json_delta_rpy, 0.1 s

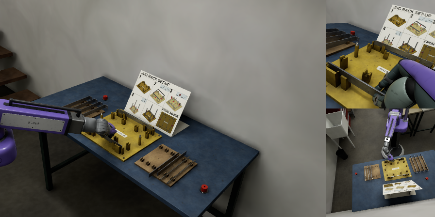R 608 92 50, -13 40 -91, 88 48 9, 1, tips 15 40 121, 20 57 122, 3 55 123, -12 53 118, -27 54 107. Base. Camera 113 -1299 1105, 46 73 -50, 87 -49 9

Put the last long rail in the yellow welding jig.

{"arm": {"grip": 0.03, "thumb": {"thumb_x": 0.0, "thumb_y": -1.1, "thumb_z": 1.0}, "index": {"index_x": 0.0, "index_y": 1.1, "index_z": 1.3}}}
